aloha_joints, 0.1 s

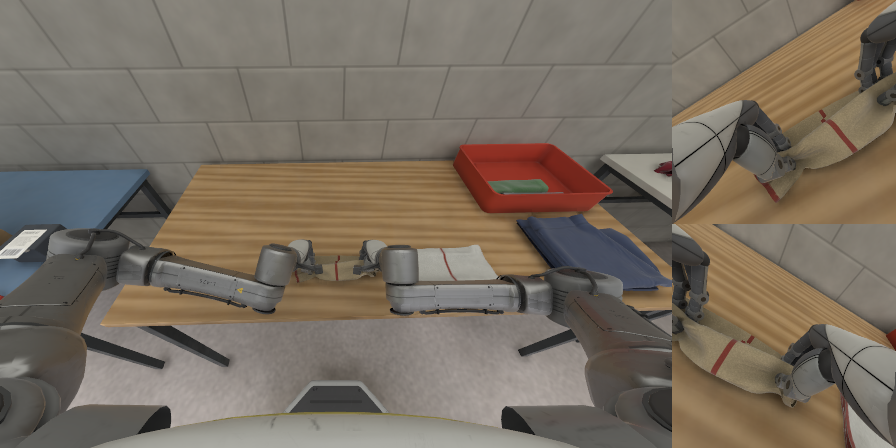R joints 38 46 -78 128 7 -78 94, 497 -90 20, 0 14 -99, 100 4 1, 0, tips 19 48 131, 23 64 135, 6 64 136, -11 58 131. L joints 51 48 -93 128 8 -75 109, 498 82 20, 0 -14 -99, -100 3 -1, 1, tips 16 -35 134, 23 -53 135, 9 -52 136, -11 -51 132. Torso joints 746. Base. Head 0 49. Camera 132 0 642, 66 0 -75, 0 -100 0
[0.896, 0.834, -1.628, 2.226, 0.135, -1.316, 1.896, 0.01, 0.016, -0.035, 0.134, 0.023, -0.053, 0.135, 0.009, -0.052, 0.136, -0.011, -0.051, 0.132, 0.670, 0.799, -1.370, 2.228, 0.124, -1.367, 1.647, 0.00, 0.019, 0.048, 0.131, 0.023, 0.064, 0.135, 0.006, 0.064, 0.136, -0.011, 0.058, 0.131, 0.746, 0.000, 0.000, 0.000, 0.001, 0.848]

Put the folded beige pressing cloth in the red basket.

[0.893, 0.834, -1.630, 2.219, 0.131, -1.312, 1.896, 0.00, 0.021, -0.073, 0.117, 0.020, -0.034, 0.126, 0.005, -0.041, 0.129, -0.011, -0.052, 0.132, 0.669, 0.798, -1.370, 2.224, 0.125, -1.365, 1.647, 0.00, 0.021, 0.070, 0.120, 0.022, 0.044, 0.127, 0.006, 0.053, 0.130, -0.011, 0.057, 0.131, 0.746, 0.000, 0.000, 0.000, 0.000, 0.848]
